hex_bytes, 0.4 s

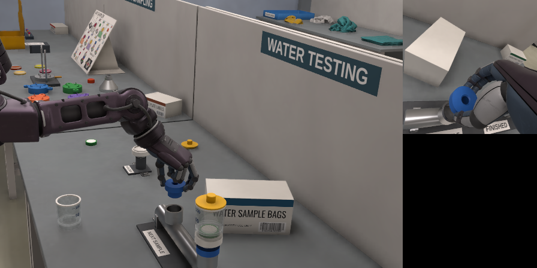R -31 465 954, 0 99 15, 99 2 -16, 36, tips 12 14 105, 20 62 105, 5 61 105, -8 36 47, -18 35 43. Base. Camera 607, 2 35 94, 100 -5 0

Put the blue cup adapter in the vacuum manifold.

7BC7FF9267DB7DF817BE5800800800800800800800800800800800800800800800800800800
